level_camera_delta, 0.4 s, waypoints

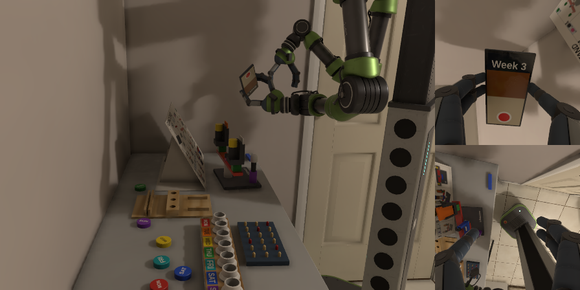R 287 210 1669, 0 100 0, 94 0 34, 97, tips 0 -58 145, 12 56 147, -12 57 146. L 129 190 1456, -69 -42 58, -68 64 -35, 65, tips 0 41 144, 12 -41 146, -12 -41 146. Base. Camera 578, 1 28 96, 100 -2 0

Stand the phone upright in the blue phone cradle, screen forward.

R500500500500500500499t500499500i500500500m500500500 L493527504405500526485t500466491i500529494m500528494 B500500500
